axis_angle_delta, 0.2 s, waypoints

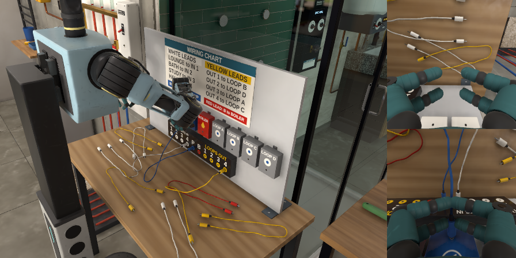R 464 19 178, 1 0 -100, 1 100 0, 0, tips 19 -5 107, 19 5 107, -19 11 108, -19 -11 108. L 353 338 203, 3 0 -100, 0 100 0, 24, tips 19 20 109, 19 -20 109, -19 -20 109, -19 20 109. Base. Camera -283 -987 884, 55 68 -49, 78 -63 1

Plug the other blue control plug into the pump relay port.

right position: 1.0 0.0 0.3; rotation: 0.03 0.98 -0.17 0.2; thumb: 0.0 1.1 -1.0; index: 0.0 -1.6 -1.6; middle: 0.0 -1.8 -1.6; ring: 0.0 1.9 -1.6
left position: 0.0 0.0 0.0; gripper: 2.4; thumb: 0.0 0.1 0.0; index: 0.0 -0.1 0.0; middle: 0.0 0.0 0.0; ring: 0.0 0.0 0.0
base: 0.0 0.0 0.0
